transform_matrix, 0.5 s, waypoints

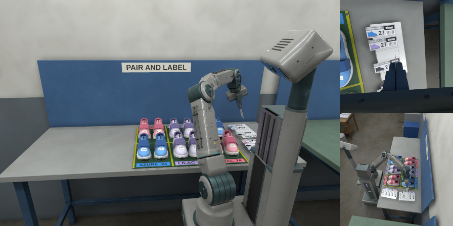R -238 -540 186, -40 -18 -90, -91 2 41, 0. Base. Camera 304 646 585, -9 -94 -34, -100 9 1
matrix: 0.052 -0.913 -0.404 -0.238 -0.984 0.021 -0.176 -0.540 0.170 0.407 -0.898 0.186; gripper: 0.000
base: 0.000 0.000 0.000

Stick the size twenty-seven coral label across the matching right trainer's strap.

matrix: 0.034 -0.904 -0.427 -0.093 -0.967 0.078 -0.241 -0.526 0.251 0.421 -0.872 0.185
